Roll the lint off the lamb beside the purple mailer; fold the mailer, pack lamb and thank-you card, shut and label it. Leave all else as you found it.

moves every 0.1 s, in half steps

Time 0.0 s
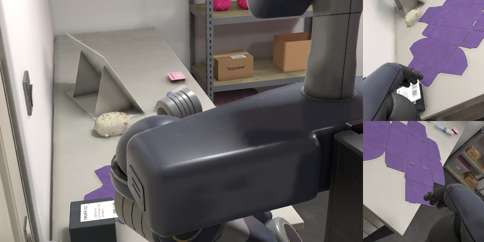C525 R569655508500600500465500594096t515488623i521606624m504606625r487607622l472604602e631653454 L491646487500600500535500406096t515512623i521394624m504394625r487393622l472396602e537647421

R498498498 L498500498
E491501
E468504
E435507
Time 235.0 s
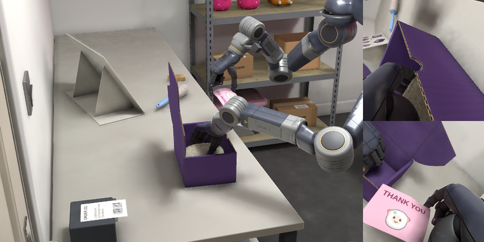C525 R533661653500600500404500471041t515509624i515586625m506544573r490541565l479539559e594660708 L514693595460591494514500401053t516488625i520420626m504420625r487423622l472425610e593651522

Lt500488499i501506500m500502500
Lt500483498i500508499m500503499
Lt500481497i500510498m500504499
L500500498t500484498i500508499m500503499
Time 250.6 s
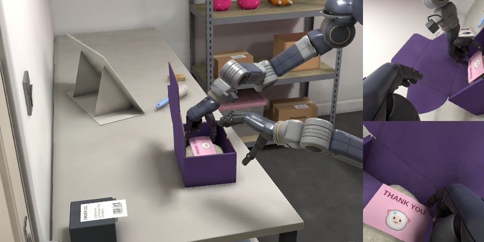C525 R511683604500600500401500486044t515507624i515588625m506544573r490541565l479539559e572656675 L534656544431569522537560429096t515512623i521394624m504393625r487392621l472396602e643672514

Rt500496500i500504500
Rt500489500i500510500
Rt500491500i500508500m500500501r500500501l500500501
hold
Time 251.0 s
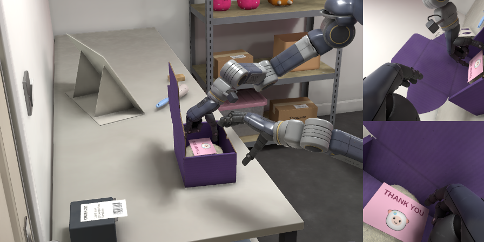C525 R511683604500600500401500486057t515498624i515597625m506544573r490541565l479539559e572656675 L534656544431569522537560429096t515512623i521394624m504393625r487392621l472396602e643672514

Rr500499501
hold
hold
hold
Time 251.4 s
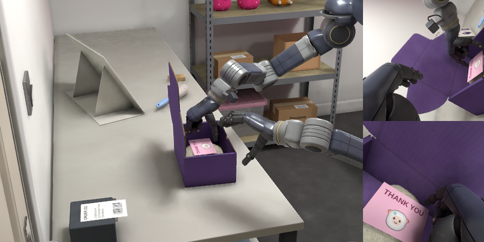C525 R511683604500600500401500486059t515497624i515598625m506544574r490540566l479539560e572656675 L534656544431569522537560429096t515512623i521394624m504393625r487392621l472396602e643672514

hold
R502496502
R502482502e492486503
R504462501
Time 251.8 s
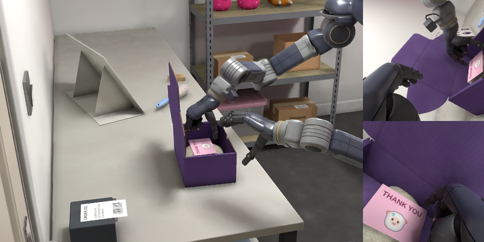C525 R511680605500600500401500486059t515497624i515598625m506544574r490540566l479539560e571655676 L534656545431569522537559429096t515512623i521394624m504393625r487392621l472396602e643672514

R508448501
R514438504
R522430505
R526424503
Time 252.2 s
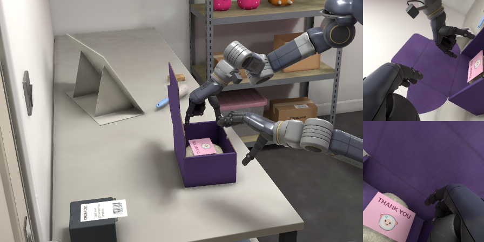C525 R514666605500600500401500486059t515497624i515598625m506544574r490540566l479539560e568650675 L534656544431569522537560429096t515512623i521394624m504393625r487392621l472396602e643672514

R520446503e484474498
R510480503
hold
hold
hold
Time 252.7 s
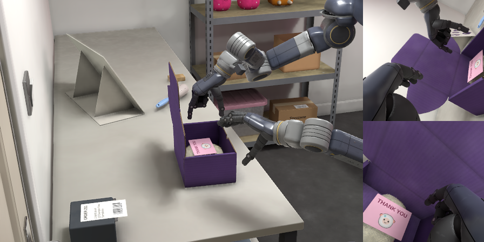C525 R516661605500600500401500486059t515497624i515598625m506544574r490540566l479539560e566646675 L534656544431569522537559429096t515512623i521394624m504393625r487392621l472396602e643673514

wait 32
Lm500504501r500501501
Li498500500m500523498r500516502l500505502
Li496501500m501550481r501546492l502529507
Li495501500m502556457r502564464l506558491
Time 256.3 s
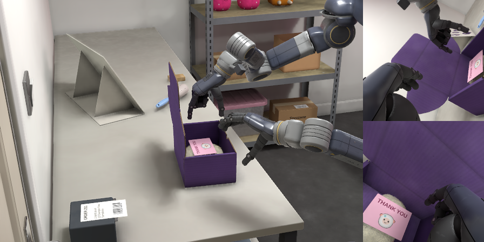C525 R516661605500600500401500486059t515497624i515598625m506544574r490540566l479539560e566646675 L534656545431569522537560429096t515512623i520394624m504407625r487401623l472399604e643673514

Lm502537455r503550447l507559464
Li498500500m501515471r502522454l505535455
Ll502509465
Lm500502495l500500486
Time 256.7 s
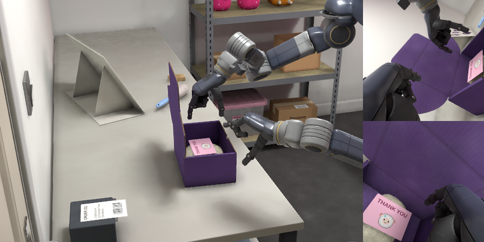C525 R516661605500600500401500486059t515497624i515598625m506544574r490540566l479539560e566646675 L534656544431569522537560429072t515512623i516394624m506456578r490460568l478461565e643673514

Lr500500498l501500495
hold
Lm500500499
Ll500499499
hold
Ll500500499
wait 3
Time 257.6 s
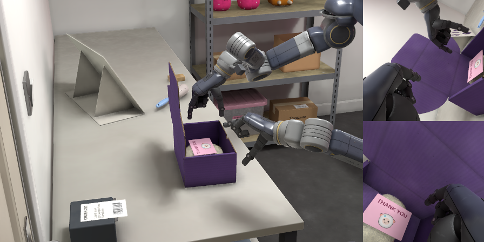C525 R516661605500600500401500486059t515497624i515598625m506544574r490540566l479539560e566646675 L534656544431569522537559429071t515512623i516394624m506457575r490460566l479461560e643673514

R502458514499500506500t500506500i500494500 L494496497513496492500t500488502i500505502
R500418528498500514500t500512500i500488500 L487494494524492483500t500482502i500511502
R501404534498500516500t500512500i500488500e487462520 L485492494529492480500i500511501
R501406536498500514500t500511500i500488500e487458520 L487494494529490482500t500488500i500512500
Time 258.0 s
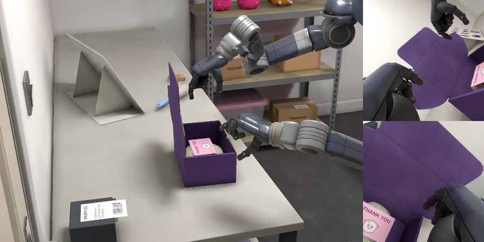C525 R516645611490600499401490486042t515508624i515586625m506544574r490540566l479539560e564641678 L531655543439573532548566442049t515496625i516406626m506457575r490460566l479461560e641671512

R501406534498500514500t500511500i500488500e489460521 L485494492529490482500t500489500i500510500
R500408532498500514500t500511500i500488500e490458517 L485494492529490482500t500487500i500512500
R498410528498500514500t500509500i500495500e490456515 L485494492529490482500t500487500i500512500
R493416519498500514500t500502500i500495500 L485494492529490482500i500511500
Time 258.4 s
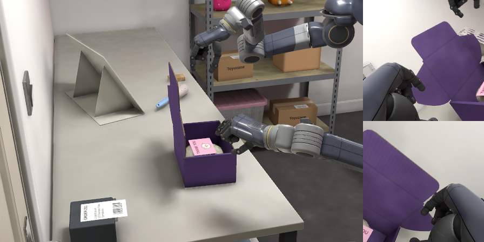C525 R515625617480598497403479486025t515519625i515575625m506544574r490540566l479539560e561631681 L528654542447572544562569462028t515482625i516420626m506457575r490460566l479461560e639670511

R480430495499500510500t500502500 L485494492529492482500t500498500i500510500
R466446471499500506500t500499500i500498500 L487496492527492481500t500499500i500505500
R452460449t500506499i500494499m500500499r500500499l500500499 L487496490527490479500
R446472438t500502500i500498500m500500501r500501500l501500500 L485496492529490480500t500493499i500506499m500500498r500499498l500500499
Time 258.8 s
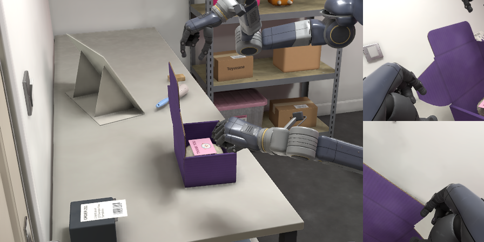C525 R505613609476597497404476486020t515522624i515570625m506544573r490540566l479539559e558622675 L524653540454569556574564481023t515480625i516427626m506457574r490460566l479461559e636668510

R441484440t500506499i500494499m500500499r500500499l500500499 L485496492529490482500t500499500i499502500m500499500r500500499l500499500
R442496450t500499500i500502500m500500501r500500501l500500501 L487496492529490482500t500495499i500506499m500500499r500500499l500500499e493490491
R454516470 L487494494529490482500t500502500i500498500m500500501r500500501l500500501
R468534486 L487496494527490481500i500499500
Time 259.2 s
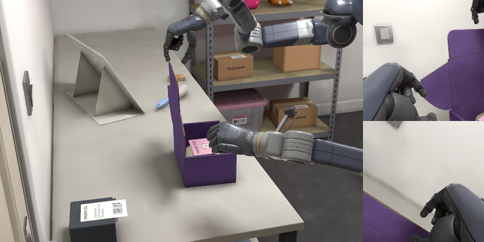C525 R495613600477597497404476486019t515523624i516570625m506544574r490540566l479539560e557617664 L521652538459563566583556498017t515476624i516431625m506457573r490460565l479461559e634667508

R482548498e501524504 L487496494527490481500
R494548501 L487496494527490481500
R500530502 L487496492529490482500
L487496492529490482500
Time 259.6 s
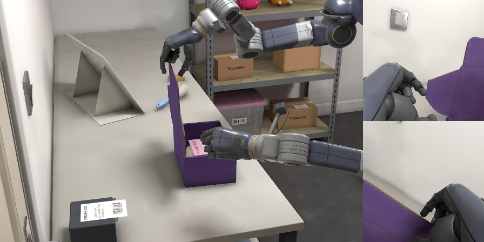C525 R492623599476597497404476486021t515522624i515571625m506544574r490540566l479539560e557622665 L518651537462552577590540518020t515478624i516429625m506457574r490460566l478461560e633666508

L487498494529490482500
L487498494529492482500
R503498504 L487496494527492481500
L487496494527490481500e491488489
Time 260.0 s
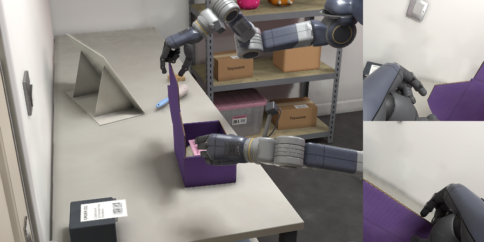C525 R492623599476597497404476486021t515522624i515571625m506544574r490540566l479539560e557622665 L515651535463541584593524529020t515478624i516429625m506457574r490460566l478461560e631664507

L486498496527490481500
L484498498527490481500
L475500509522492485500
L465504518515494490500
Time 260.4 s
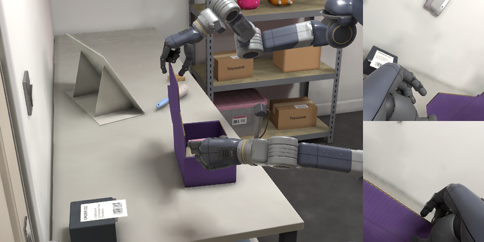C525 R492623599476597497404476486021t515522624i515571625m506544574r490540566l479539560e557622665 L509651536462528588592503539020t515478624i516429625m506457574r490460566l478461560e628662505

L462508531509498495500
L464510540504498497500
L472510547e473494506
L480510544e479496507
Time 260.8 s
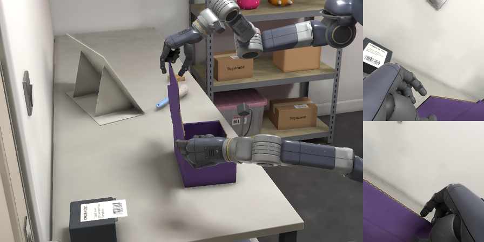C525 R492623599476597497404476486021t515522624i515571625m506544574r490540566l479539560e557622665 L501653544462526589592499540020t515478624i516429625m506457574r490460566l478461560e622661507

L492506527e487500506
hold
L502498502
hold
Rt500504500i499497500 Lt500496500i500504500
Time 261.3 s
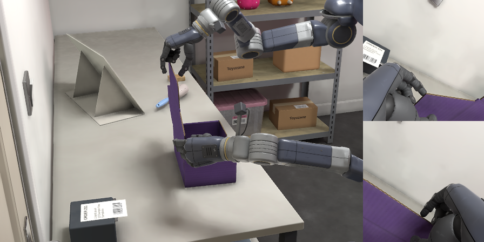C525 R492623599476597497404476486021t515522624i515571625m506544574r490540566l479539560e557622665 L500654546462526589592500540020t515478624i516429625m506457574r490460566l478461560e620661508

Lt500495500
Rt500504500i500496500 Li500505500
Rt500504500i500496500 Lt500496500i500505500
Ri500496500 Lt500496500
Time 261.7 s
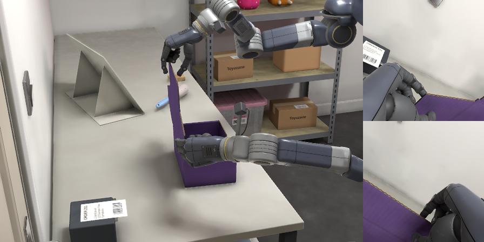C525 R492623599476597497404476486015t515526624i515568625m506544574r490540566l479539560e557622665 L500654546462526589592500540013t515473624i516433625m506457574r490460566l478461560e620661508

Rt500503500i500496500 Li500505500
Rt500503500i500496500 Lt500496500i500505500
Rt500503500i500496500 Lt500497500i500505500
Rt500503500i500496500 Lt499496500i500505500
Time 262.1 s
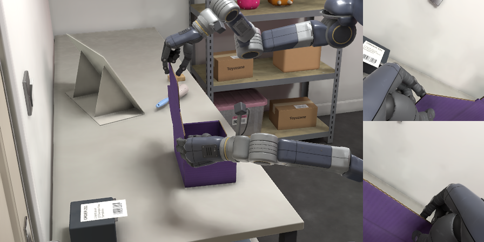C525 R492623599476597497404476486008t515530624i515563625m506544574r490540566l479539560e557622665 L500654546462526589592500540005t516468624i516440626m506457574r490460566l478461560e620661508

Rt500503500i501496500 Lt499496500i500505500
Rt500503500i501495500 Lt500496500i501505500
Rt500503500 Lt500496500i500506500
Rt500503500i500496500 Lt500496500i500506500
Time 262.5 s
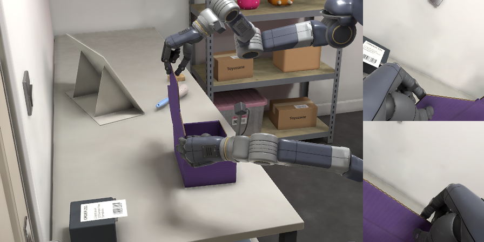C525 R492623599476597497404476486002t515534624i516558625m506544574r490540566l479539560e557622665 L500654546462526589592500540000t515464624i516445626m506457574r490460566l478461560e620661508

Rt500503500i500496500 Lt500496500i500505499
Rt500504500i500496500 Lt500496500i500503499
Ri501495500 Lt501495498i501505498
Rt500504500i501495500 Lt501490496i501507497m500500498r500500498l501500498
